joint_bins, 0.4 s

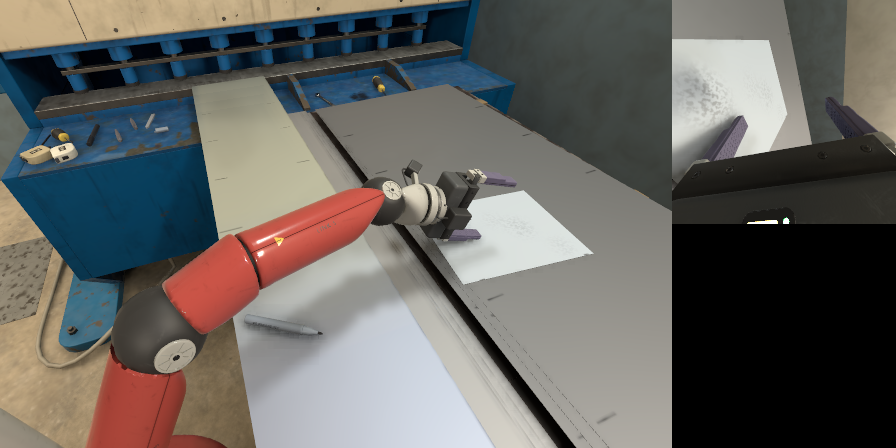R joints -30 26 -13 69 -53 26 -27, 778 182 89, 95 -9 -30, 30 -3 95, 109. Torso joints 180. Camera 354 -191 506, 24 70 -67, 94 -35 -2

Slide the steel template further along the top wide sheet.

116 115 121 134 126 143 152 139 128
